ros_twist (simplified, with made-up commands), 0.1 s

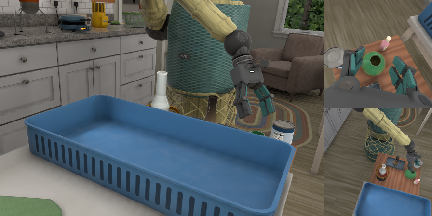R 593 441 150, 38 48 -79, 78 -62 0, 75. Camera 1442 585 441, -82 -46 -35, -50 86 5

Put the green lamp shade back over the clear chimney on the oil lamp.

twist: {linear: {x: 0.007, y: 0.000, z: -0.007}, angular: {x: 0.00, y: 0.00, z: 0.00}}
gripper: {position: 0.075}
